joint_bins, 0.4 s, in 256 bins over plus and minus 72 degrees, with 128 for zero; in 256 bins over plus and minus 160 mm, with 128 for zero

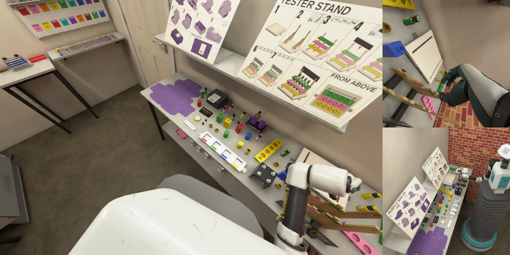R joints -2 15 118 -31 -90 2, 358 -426 176, -23 -61 -76, 94 -35 -1, 22, tips 15 28 125, 24 65 125, 6 65 125, -10 40 66, -21 39 60. Torso joints 439. Base. Head 26 55. Camera 56 28 711, 51 25 -82, 44 -90 0

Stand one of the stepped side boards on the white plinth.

119 132 118 130 143 141 58 128 128 128 128 128 128 128 128 128 128 128 128 128 128 128 128 128 128 128 128 128
